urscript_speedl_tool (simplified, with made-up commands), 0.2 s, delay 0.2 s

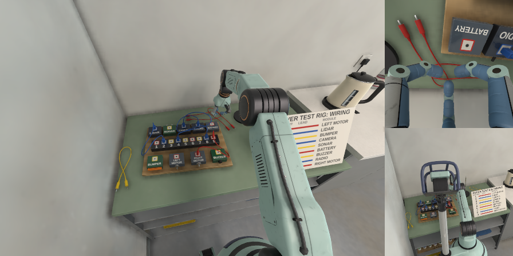R 156 597 683, -8 99 13, -96 -11 25, 22, tips 0 -19 132, 16 9 133, -17 9 133. Base. Camera 1554, 0 73 68, 100 0 0

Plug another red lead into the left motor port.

speedl(in_tool([-0.061, -0.204, 0.088, 0.10, -0.20, 0.35]), a=5)
rq_move(216)
set_thumb([0.000, 0.000, 0.000])
set_index([0.000, 0.000, 0.000])
set_middle([0.000, 0.000, 0.000])
set_base([0.000, 0.000, 0.00])
